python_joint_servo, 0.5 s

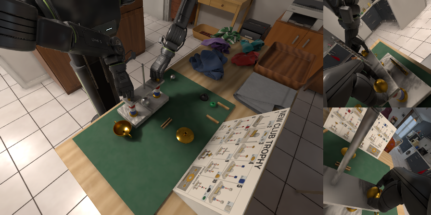R joints 112 19 -128 133 57 -81 141, 403 -84 174, 0 0 -100, 93 -37 0, 12, tips 14 23 104, 13 56 105, 5 38 53, -9 36 47, -18 35 43. L joints 107 46 -126 118 114 -33 -40, 404 87 173, 1 3 -100, 4 100 3, 20, tips 14 -17 105, 13 -61 105, 6 -37 55, -9 -35 49, -18 -34 44. Torso joints 769. Base. Camera 777 -320 657, -39 47 -79, 74 67 3
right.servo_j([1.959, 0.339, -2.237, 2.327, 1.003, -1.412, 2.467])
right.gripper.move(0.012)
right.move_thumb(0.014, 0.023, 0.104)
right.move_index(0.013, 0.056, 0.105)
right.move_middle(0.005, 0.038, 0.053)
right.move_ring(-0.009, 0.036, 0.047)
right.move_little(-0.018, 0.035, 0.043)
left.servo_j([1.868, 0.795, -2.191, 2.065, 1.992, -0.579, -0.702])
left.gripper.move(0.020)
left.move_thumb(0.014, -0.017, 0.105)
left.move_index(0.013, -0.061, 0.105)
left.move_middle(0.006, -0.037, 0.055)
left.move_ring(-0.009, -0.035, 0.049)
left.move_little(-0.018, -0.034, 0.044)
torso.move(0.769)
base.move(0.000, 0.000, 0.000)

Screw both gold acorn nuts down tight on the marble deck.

right.servo_j([1.962, 0.337, -2.232, 2.325, 1.013, -1.415, 2.467])
right.gripper.move(0.000)
right.move_thumb(0.022, 0.043, 0.097)
right.move_index(0.015, 0.039, 0.100)
right.move_middle(0.005, 0.038, 0.052)
left.servo_j([1.931, 0.814, -2.270, 2.153, 1.731, -0.442, -0.278])
left.gripper.move(0.022)
left.move_thumb(0.013, -0.015, 0.105)
left.move_index(0.013, -0.064, 0.105)
left.move_middle(0.006, -0.037, 0.062)
left.move_ring(-0.009, -0.034, 0.055)
left.move_little(-0.018, -0.033, 0.048)
torso.move(0.768)
base.move(0.000, 0.000, 0.001)
